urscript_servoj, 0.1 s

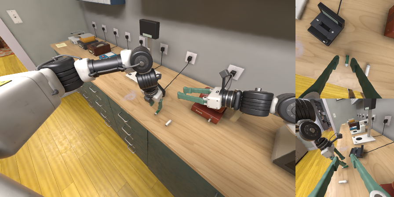R joints 77 31 -41 104 -52 -8 -112, 641 -5 207, 35 87 -35, 92 -39 -7, 40. L joints 107 23 -78 91 -84 -26 -45, 655 127 63, 34 -10 -94, -32 -95 -2, 40. Torso joints 449. Camera 198 25 564, 68 23 -69, 31 -95 0
servoj([1.3473, 0.5338, -0.7190, 1.8117, -0.9043, -0.1331, -1.9572]) # right
rq_move(173) # right
servoj([1.8635, 0.4036, -1.3657, 1.5967, -1.4586, -0.4502, -0.7887]) # left
rq_move(173) # left
set_torso([0.449])

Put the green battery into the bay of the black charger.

servoj([1.3491, 0.5332, -0.7191, 1.8134, -0.9051, -0.1354, -1.9552]) # right
servoj([1.9179, 0.3520, -1.4307, 1.5390, -1.4463, -0.3729, -0.7493]) # left
